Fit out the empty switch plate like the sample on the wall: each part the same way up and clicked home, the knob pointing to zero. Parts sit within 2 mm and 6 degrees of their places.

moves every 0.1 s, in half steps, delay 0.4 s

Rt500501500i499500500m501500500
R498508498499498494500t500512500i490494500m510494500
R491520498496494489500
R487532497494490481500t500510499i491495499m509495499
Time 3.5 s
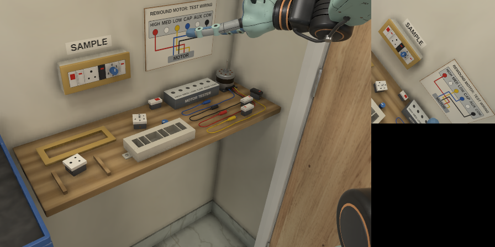C534 R518548429418516556549469581142t500418647i571541647m429541647e566494319

R485542495492488473500t500507499i491495499m509495499
R487548497493488469500t500506500i490495500m510495500
R491550498493488467500t500505500i490494500m510494500
R496550499492488465500t500506500i489494500m511494500
R498548502495488466500t500507500i490494500m510494500
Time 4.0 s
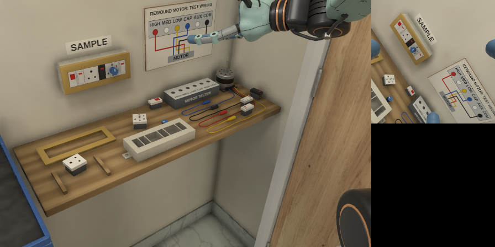C534 R516554428418526551541466585121t500431647i559534647m441534647e566494321

R501548506495488466500t500508500i490494500m510494500
R504548507497490466500t500508500i490494500m510494500
R506548511499490465500t500509500i490494500m510494500
R507546515499490467500t500509500i490494500m510494500
R508546519501490467500t500511500i490494500m510494500
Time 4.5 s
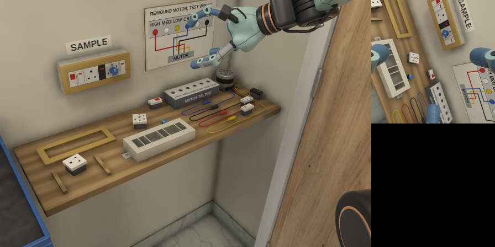C534 R514568428425553540520461590091t500441646i544526647m456526647e566495325

R507546521503488465500t500512500i496497500m504497500
R505548523503488465500t500512500i496497500m504497500
R503548526503488467500t500512500i497498500m503498500
R502550528505488468500t500504499i492496498m508496498
R498550529505488468500t500515495i476487490m524487490
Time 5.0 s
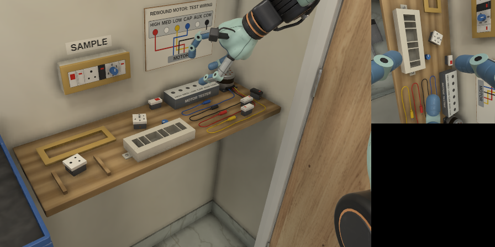C534 R516582432442575533498459591058t500456647i529517647m471517647e564496333

R492554530506486470500t500506499i493496498m507496498
R488558531506484470500t500516495i486492493m514492493
R482564528506482470500t500495503i513507505m487507505
R475570528506482470500
R472570524505482474500
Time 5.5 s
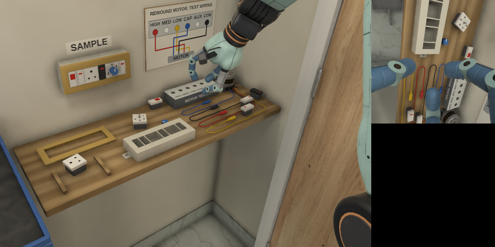C534 R517596439464588531474459587024t500474644i514508642m486508642e560499345

R475560516504486481500
R483542508501490487500
R492518502
hold
hold
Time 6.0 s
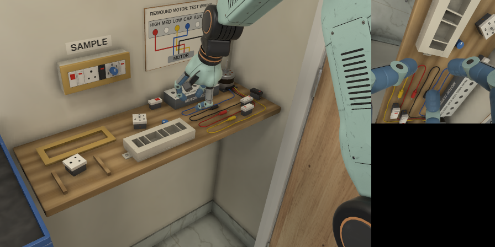C534 R511614446482594530451465579040t500471647i524514646m476514646e551507359

hold
B505498500
B516491500
B529484500
R498506511500500498500 B539478501
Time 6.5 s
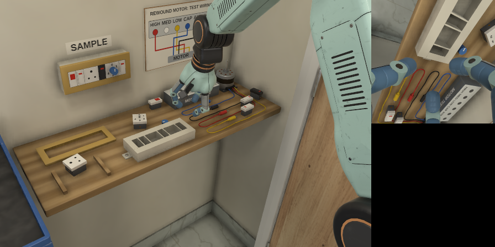C534 R510617447485594530447466578042t500471647i525514646m475514646e548510362

B543476501
B540478500
R501498496 B530484500
B516492500
hold
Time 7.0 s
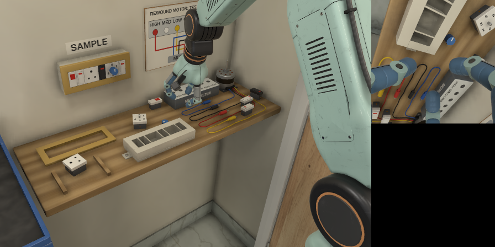C534 R504618461485594531447466578042t500471647i525514646m475514646e544509373

hold
hold
hold
hold
hold
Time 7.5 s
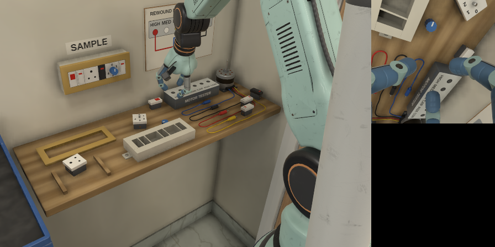C534 R499618472485594530447466578042t500471647i525514646m475514646e537510388

hold
R491506514500500498500
R480514533499502494500
R468524552498502490500
R459528568497502486500
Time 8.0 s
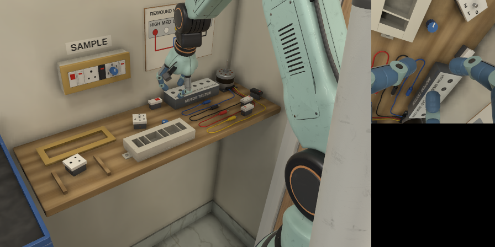C534 R499617471485594531447466578042t500471647i525514646m475514646e537510387

R455532577499502484500
R453534578499502486500
R454534573499502486500
R461532566499502488500
R470530549500502492500
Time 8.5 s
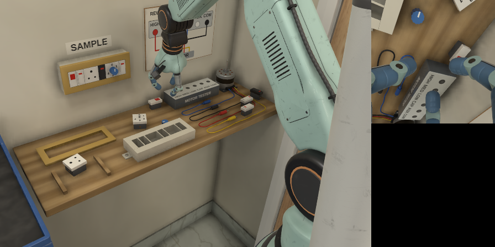C534 R492623484494596528445473579042t500471647i525514646m475514646e531518396

R482524528501502496500
R493514514502500498500
R499504504
hold
hold
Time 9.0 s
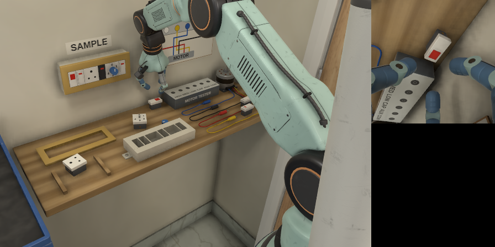C534 R482632500505596526444481581042t500471647i525514646m475514646e520542412

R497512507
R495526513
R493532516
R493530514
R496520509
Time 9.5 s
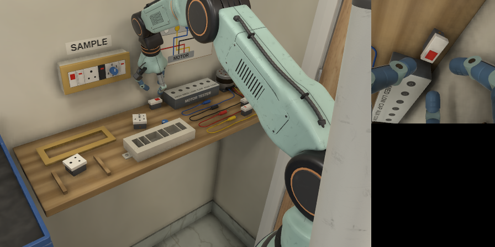C534 R481633501505596527444481580042t500471647i525514646m475514646e519545413

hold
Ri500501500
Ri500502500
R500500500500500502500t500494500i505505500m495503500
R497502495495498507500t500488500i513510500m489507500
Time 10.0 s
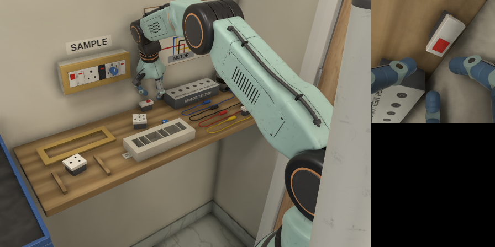C534 R480639504505596527444481580042t500471647i526513646m475514646e518553416

R494504489491498514500t500489500i514511500m490506500
R493506485486498521500i513509500
R490508484485496528500i509507500
R490508482484496530500i506505500
R490508480482496528500i502503500
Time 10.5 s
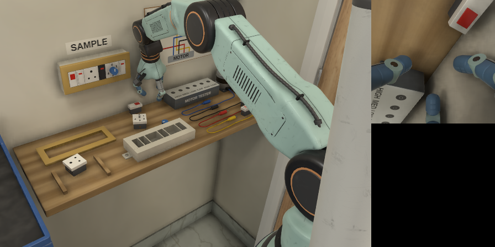C534 R479640504501597525443480580057t500463647i532518646m468518647e519552416

R488508480483496526500i496497500
R484510481489496523500i494496500
R480512482493498514500i495496500
R480510484
R488506490498500502500
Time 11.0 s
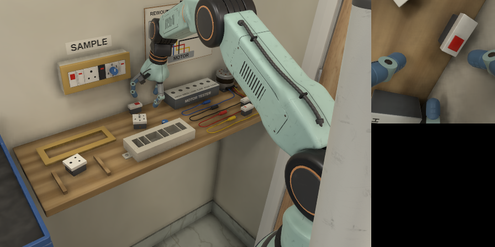C534 R476642498477597511446478581072t500459647i542526646m464521646e524549418

Ri499499500
hold
hold
R489504496498492500500
R479508490496486501500
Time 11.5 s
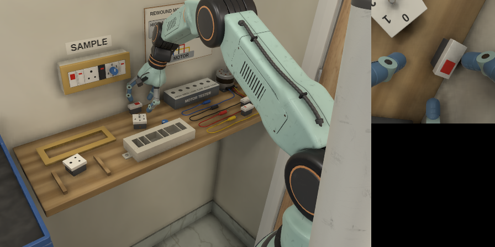C534 R471644495469595506447477582068t500459647i537522647m464521646e524550418

R478512490496486501500
R482514492498488500500
R489518494498492500500
R494520499
R498516500
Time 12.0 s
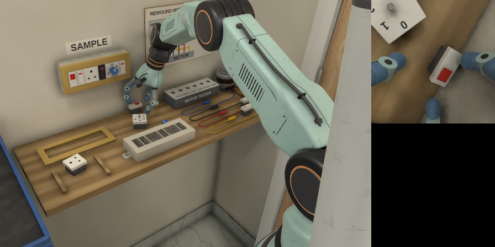C534 R469645493468595502442478578067t500459647i536521647m464521646e524552419

hold
hold
Rt500505500i496497500m504498500
hold
Rt500505500i496498500m504498500
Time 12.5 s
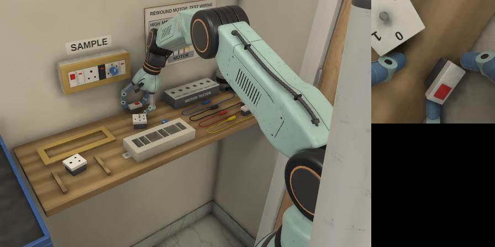C534 R466649492468595500438479576067t500459647i536521647m464521646e522557420

Rt500506500i495498500m504497500
Rt500506500i495498500m504497500
Rt500506500i496497500m504497500
Rt500506500i500499500m501500500
Rt500506500m500501500
Rt500506500i500501500
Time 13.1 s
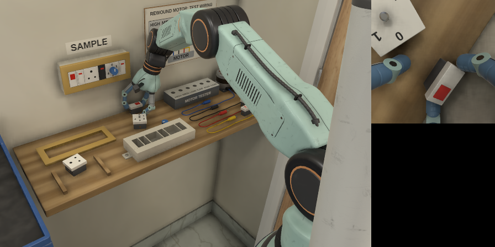C534 R466649492468595500438479576056t500465647i532518647m468518647e522557420

Rt500506500
Rt500505500
Rt500505500
Rt500505500
Rt500505500
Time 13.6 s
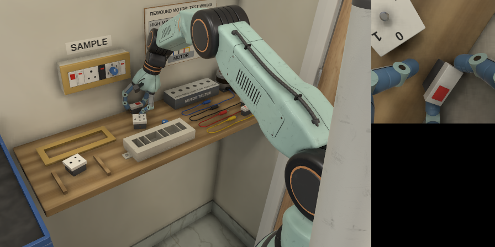C534 R467649492468595500438479576048t500475647i531517647m469517647e522557420

Rt500505500
Rt500506500
Rt500506500
Rt500506500
Rt500506500
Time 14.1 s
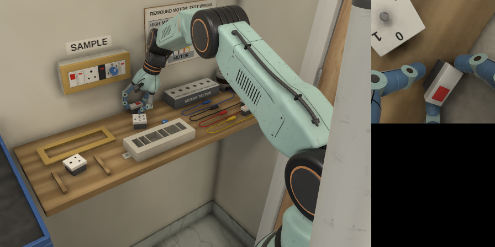C534 R467649492468595500438479576042t500483647i531517647m469518647e522557420

Rt500506500
Rt500502498i496498499m504498499
Rt500504496i491495497m509495497
Rt500508494i485491495m515491495
Rt500510494i483491494m517491494
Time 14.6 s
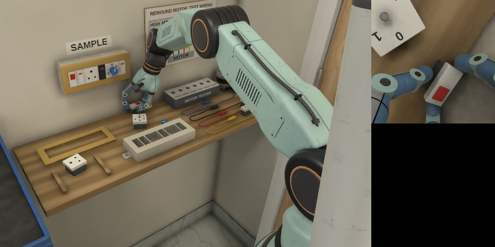C534 R467649492468595500438479576037t500492647i531517647m469518647e522557420

Rt500509495
hold
Ri484493494
hold
hold
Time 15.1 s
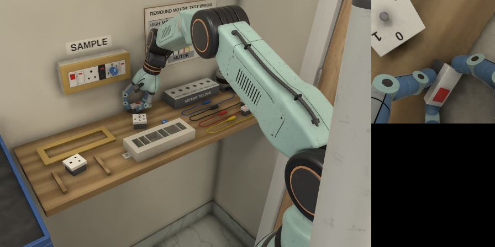C534 R467649492468595500438479576030t500495644i528515646m471515646e522557420

R516486501
R537470502
R554454503
R562448501500498500500
R561448491500490498500
R553452480502482498500
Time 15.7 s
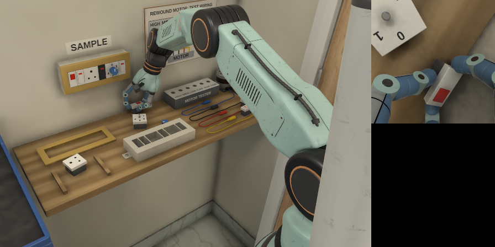C534 R468648492468595500438479576029t500496644i528515646m472515646e523555420

R532466469501472496500
R512482461501464496500
R497494458499462496500t500507496
R493498459499464496500
R491498459499464496500
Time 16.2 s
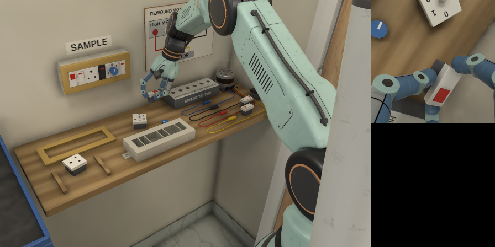C534 R483635491468595499433478571029t500496644i528515646m472515646e531541417

R489498457500462498500
R488500455500462500500
R491500457500462500500
R491500457498462500500
R489500457498462500500
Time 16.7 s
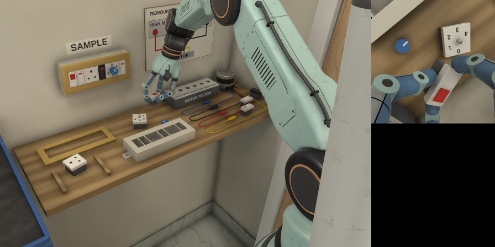C534 R484633480473596490413480545029t500496644i528515646m472515646e530536413

R491500459498464500500
R489500459498464502500
R489500457497464503500i483494495m517493494
R491500457497462503500
R491500457497462505500
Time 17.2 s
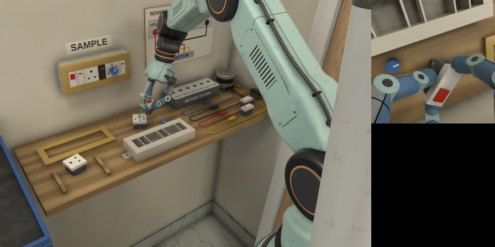C534 R481633467478596481403480511029t500496644i528515646m472515646e527533409

R491500457495464505500
R489500457495464505500
R489500457495464505500
R489504457493464508500
R491508459493464508500t500506497i483493494
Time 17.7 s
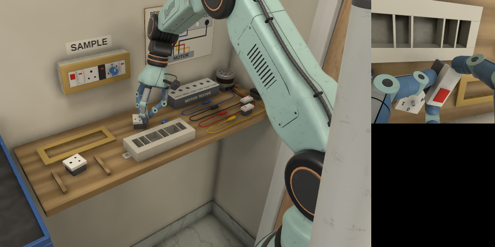C534 R479633456484595473405477477029t500496644i528515646m472515646e525531406

R492520465495470507500
R495526475497480505500
R497518488498490502500
hold
R500500500
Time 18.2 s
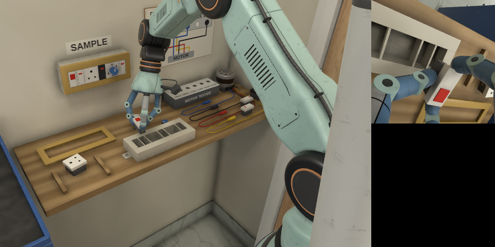C534 R476634444489592464419470449029t500496644i528515646m472515646e522531403

hold
hold
R498504500
R496508501502500500500
R496514501
R498518500
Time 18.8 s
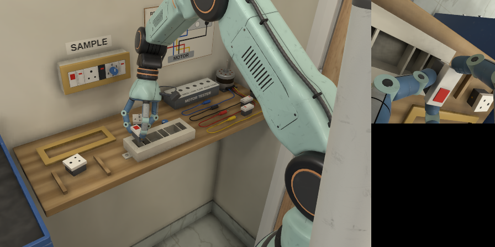C534 R475637440490592462425468442030t500496644i528515646m472515646e520532403

R500516500
R500512500
R500508500
R500508502
R500508500
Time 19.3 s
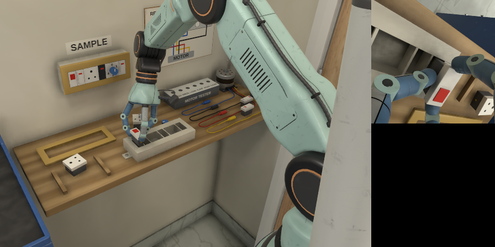C534 R475641441491592462425468441030t500496644i528515646m472515646e519533404

R502506500
R502504498
Rt500505497m518493493
R500502500
hold
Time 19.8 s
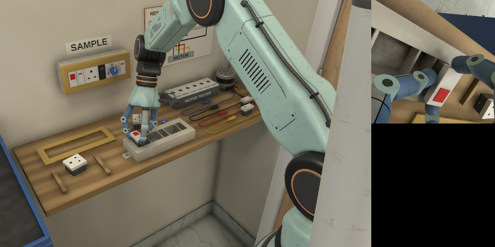C534 R475643441491592462425468441030t500496644i528515646m472515646e519534405

Rt500504498i487495495m513495495
Rt500501500i495499499m504498499
Rt500499500i501501500m499500500
Rt500497500i502502500m497501500
Rt500495500i504503500m496502500
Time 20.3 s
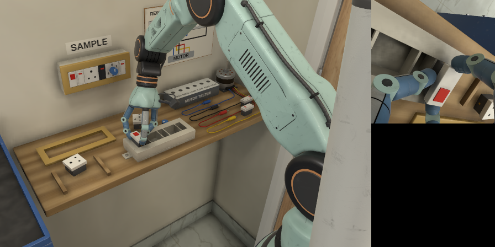C534 R475643441490592462425468441030t500495644i528514646m472515646e519534405

Rt500468501i514509500m484509501
Ri514509500m481511501
Rt500478501i507505500m481512500
R502504502500500500500t500481503i498500500m487508499
Rm501500500
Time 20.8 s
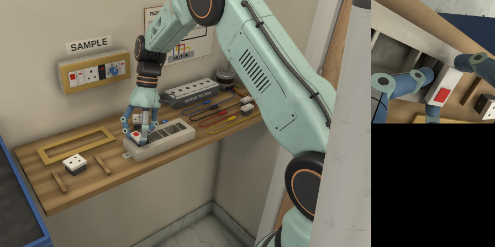C534 R475643441490592462425468441038t500490645i532517646m470517645e519534405

Rt500486504i495498500m510494501
Rt500487504i496498500
Ri496498500m511494500
Ri496498500m509495500
Rt500484504
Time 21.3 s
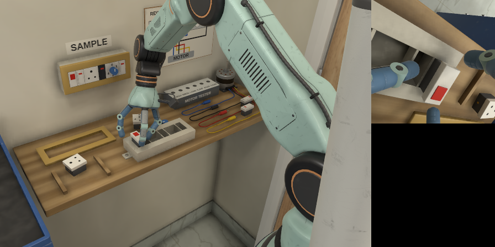C534 R474642440490592463426468441069t500474643i539522647m451528646e519534405

Rt500481505i498499500
Rt500479505
Rt500476505
Rt500474505
R505506503t500471505
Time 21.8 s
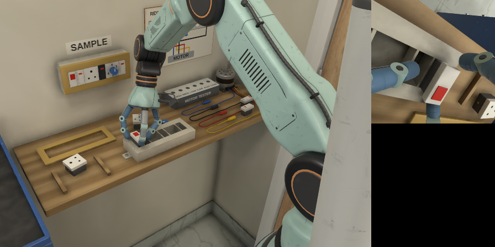C534 R475643440490592463426468441054t500475643i534520647m466520647e519534405

R505496505t500470505
R507484505t500490505i495497500m505497500
R507474505t500506503i490494500m511494500
R500464500t500513498i490494500m511494500
R497476497510502498500t500516498i489494500m511494500
R498492498518502496500i489494500m510494500
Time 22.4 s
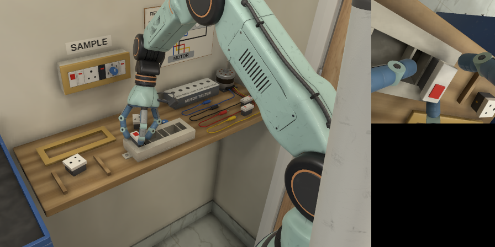C534 R474641440490592463426468441057t500468645i534520647m467519647e519534404

R498498498522502495500t500512500i495497500m505497500
R498500498522504495500t500506500i495497500m504497500
R497500497523504495500t500502499i497498499m503497498
R499500496523502495500t500505497i491495496m509494496
R499500496523502495500t500502500i499499500m502498500
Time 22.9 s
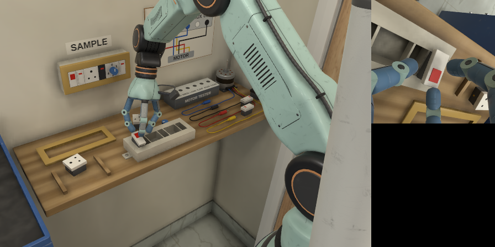C534 R475636441491595469425473440032t500475647i520512647m480512647e521528400

R497500497522504495500
R495500497522504495500
R498502498522504495500m498501500
R500512498514502497500
R500522500
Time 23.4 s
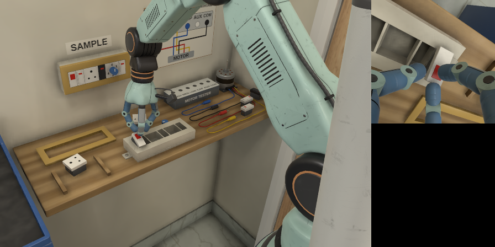C534 R475636441494599490422489438014t500483645i512507645m488507645e521521392

R500526500
R502528500500500500500
R500534500i501501501m502501500
R500540502i502501503m504501500
R501540504i502502504
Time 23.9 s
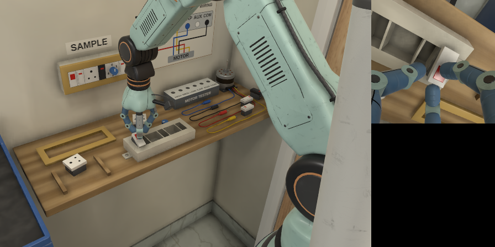C534 R474638441497600504420500440020t500482647i515508646m483509647e520519389

Ri503503506m506502501
Ri503503507m507503501
hold
R501536504t500492500i511508508m501507500
R501530504t500490500i516511508m498510500
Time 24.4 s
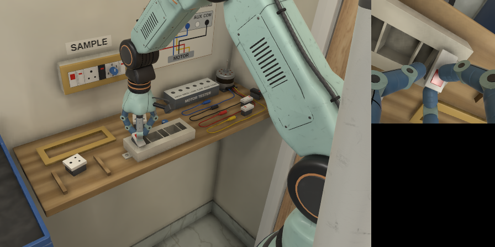C534 R474639440496600504420499440020t500482647i514507642m480507646e519520389

R500520502i518513508m497511499
R498512500i521513509m498510500
R498506498i523514509m498506499
R498496498i512508504m498500500
R498492498i497498498m499499500
R500494500i491494496m499496500
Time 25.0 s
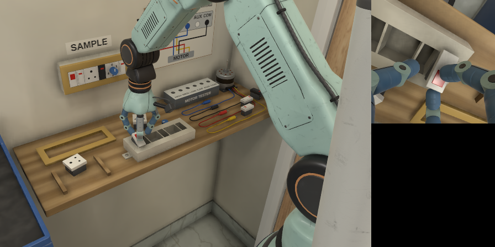C534 R474639440496600503420499440031t500473647i514509643m478515647e520520389

R500498500i491494496m500496500
R500494500502504502500
R500490498503510503500
R499490496506520507500
R499496496506528511500
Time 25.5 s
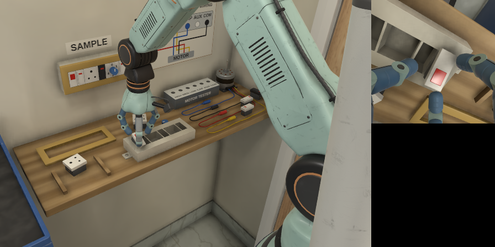C534 R474639440497600504420500440046t500472647i530518649m476518647e520519388

R499498496507530513500
R501500496507532513500
R501498494507532513500
R499498494507532515500
R499498496505530515500
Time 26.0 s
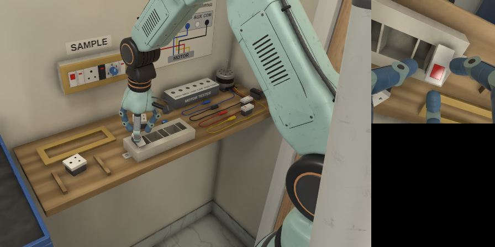C534 R473637439493599508413497451041t500472647i525515647m476514646e521517386

R499498496505528513500
R500500498502516508500
hold
R502502500500500500500
hold
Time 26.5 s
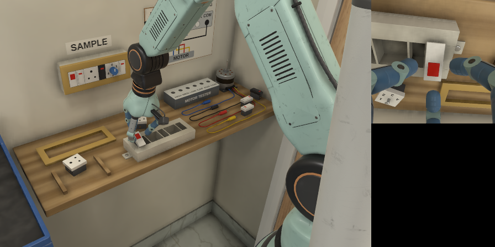C534 R473636438483597517403487478041t500472647i525515647m476514646e524513383

R500500500
hold
R497506505502502498500
R495512507503504495500
R495516507501502496500
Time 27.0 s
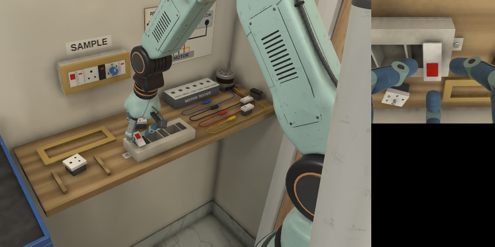C534 R473636438481596520402484485041t500472647i525515647m476514646e525512382

R495514505
R497508503
hold
R500502500
Rt500506500i495497500m504497500
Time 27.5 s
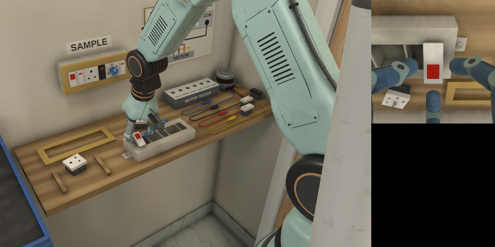C534 R472639439484597521402487486041t500472647i525515647m476514646e523514383

hold
Rt500506500i495497500m504497500
Rt500506500i495497500m504498500
Rt500506500i495497500m504498500
Rt500506500i495497500m504498500
Rt500500499i500499499m504498500
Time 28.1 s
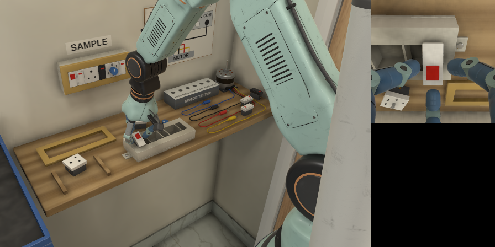C534 R472640440484597521402487486033t500477647i522513647m478513647e522515384

R500500500m504498500
Rm504498500
Rm504497500
Rm504497500
Rt500502499i497498499m503499499
